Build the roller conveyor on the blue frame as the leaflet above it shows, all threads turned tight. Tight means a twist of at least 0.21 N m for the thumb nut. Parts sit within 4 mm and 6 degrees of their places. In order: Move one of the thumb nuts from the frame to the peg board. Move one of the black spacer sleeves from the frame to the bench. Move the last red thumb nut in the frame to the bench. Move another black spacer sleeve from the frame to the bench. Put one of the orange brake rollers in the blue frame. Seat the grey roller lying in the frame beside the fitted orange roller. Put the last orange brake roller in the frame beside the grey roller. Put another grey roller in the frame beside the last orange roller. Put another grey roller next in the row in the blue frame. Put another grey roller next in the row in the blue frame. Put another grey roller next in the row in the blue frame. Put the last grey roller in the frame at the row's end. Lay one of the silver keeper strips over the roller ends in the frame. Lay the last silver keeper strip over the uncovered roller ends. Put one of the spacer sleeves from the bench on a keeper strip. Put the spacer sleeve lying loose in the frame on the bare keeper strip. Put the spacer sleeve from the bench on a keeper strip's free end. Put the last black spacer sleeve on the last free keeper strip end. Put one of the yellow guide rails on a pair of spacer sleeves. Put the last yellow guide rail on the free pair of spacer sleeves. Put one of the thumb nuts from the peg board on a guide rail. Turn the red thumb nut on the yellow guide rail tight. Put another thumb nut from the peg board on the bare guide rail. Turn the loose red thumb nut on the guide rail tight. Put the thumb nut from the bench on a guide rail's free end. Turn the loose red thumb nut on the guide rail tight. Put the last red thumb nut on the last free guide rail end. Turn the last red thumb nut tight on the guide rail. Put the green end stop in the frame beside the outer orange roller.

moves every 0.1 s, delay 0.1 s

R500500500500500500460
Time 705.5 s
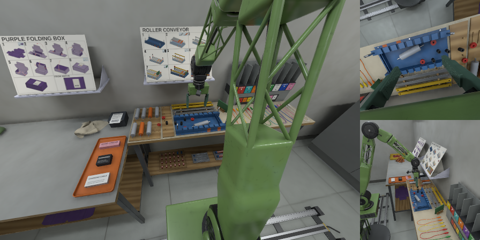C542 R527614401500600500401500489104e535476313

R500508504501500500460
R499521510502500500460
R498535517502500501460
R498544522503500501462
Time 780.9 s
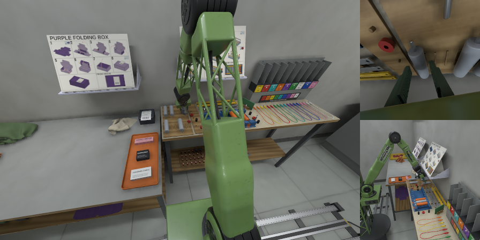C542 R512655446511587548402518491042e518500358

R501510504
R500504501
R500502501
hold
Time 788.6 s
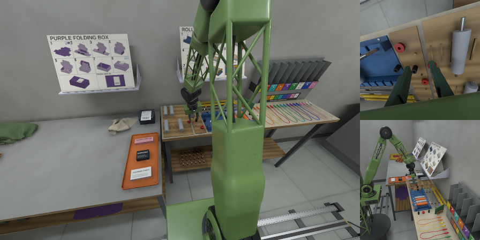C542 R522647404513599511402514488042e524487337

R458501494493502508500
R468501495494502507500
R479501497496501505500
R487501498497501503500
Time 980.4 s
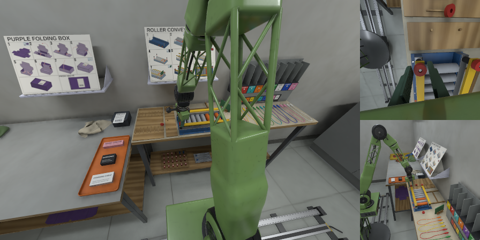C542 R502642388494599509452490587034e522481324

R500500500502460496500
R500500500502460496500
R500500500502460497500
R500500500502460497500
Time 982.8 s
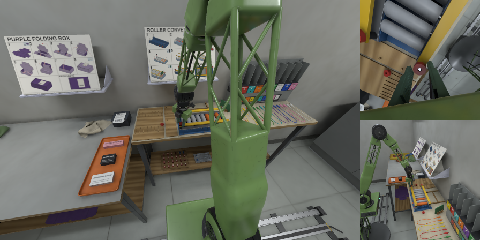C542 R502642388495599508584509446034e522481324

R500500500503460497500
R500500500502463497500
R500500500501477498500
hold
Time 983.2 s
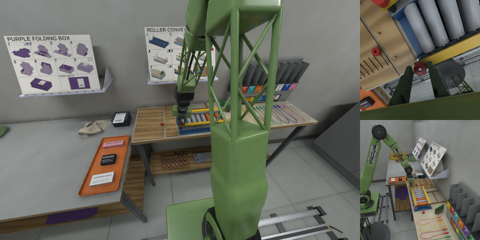C542 R502642388494599509600506499034e522481324

R500500500500499500500
hold
hold
R500500500499517501486
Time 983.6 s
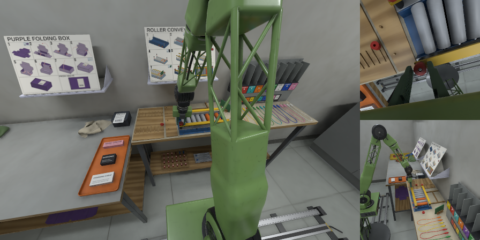C542 R502642388494599508600506502034e522481324

R500500500498533503500
R500500500498539503500
R499500500498540503500
R499500500498541504500
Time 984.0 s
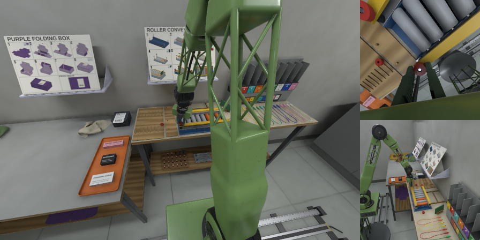C542 R502642388495600509586508450027e522481324

R499500500498541505500
R500500500498540505490
R500500500498540504500
R500500500498540504500
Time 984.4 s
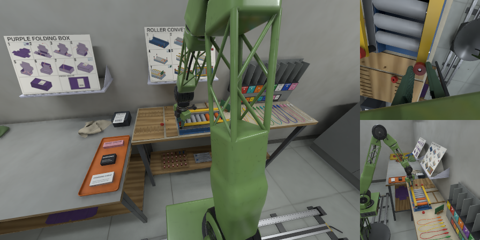C542 R502642388495600508542510410027e522481325

R500500500498540504500
R500500500498540504500
R500500500498540504500
R500500499498540504500
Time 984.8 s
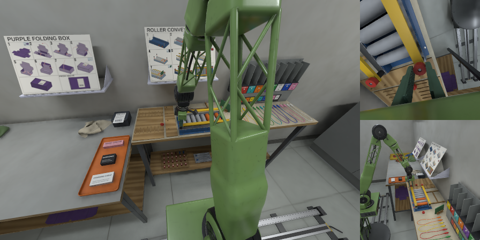C542 R502642389494599508483507402026e522481325

R500500499498540504500
R500500499498540503500
R500500499497540503500
R500500499497540504500
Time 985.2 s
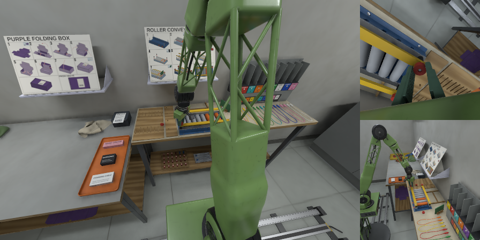C542 R502642389494599509430502429026e522481325

R500500499497540504500
R500500498497540503500
R500500498497540504500
R499500498497540505500
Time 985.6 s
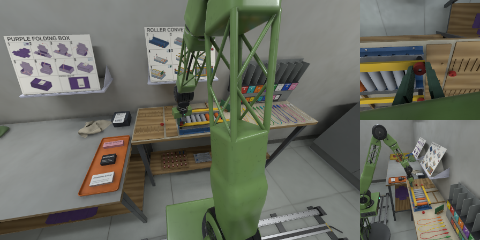C542 R502642389496599510402498482025e522481324

R499500498496540505500
R499500498496540506500
R499500498497540506500
R499500498498540505500
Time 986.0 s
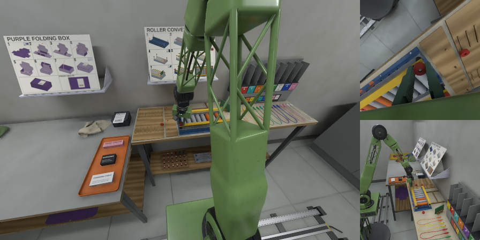C542 R503643389496600509412492547025e522481325

R499500499498540505500
R498500499498540506500
R498500499498541505500
R499500499498541505500
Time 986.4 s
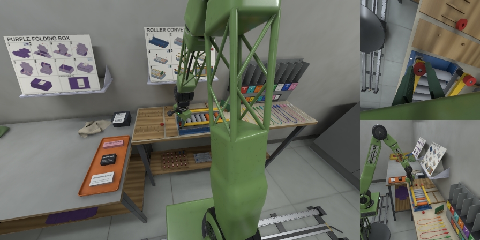C542 R503643389496600509456490589025e522481325

R499500499498540505500
R499500499498540505500
R499500499498540504500
R499500499498540504500
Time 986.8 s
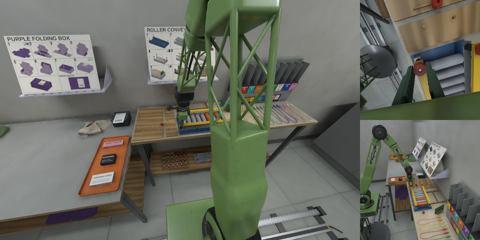C542 R502643389495600508507492599025e522481325

R499500499498540504500
R499500499498540504500
R499500499498540504500
R499500499497540504500
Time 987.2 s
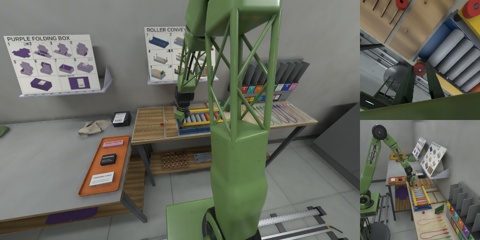C542 R502643389494599509569497573025e522481325

R499500499497540504500
R499500499497537503500
R499500499498523503500
hold
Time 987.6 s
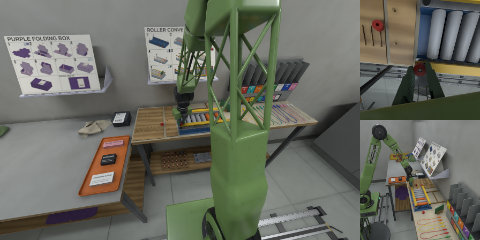C542 R502643389495599510592501538025e522481325

hold
R499500499500483500510
R499500499501467498509
R499500499502460497500
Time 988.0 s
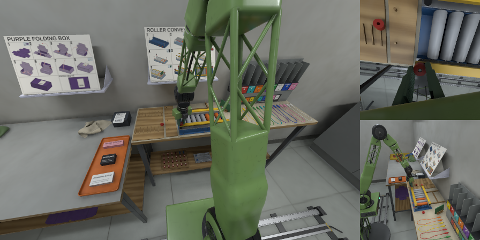C542 R502643389494599509581500558025e522481325

R499500500502459496500
R499500500502459496500
R500500500503459496500
R501500500503460497500
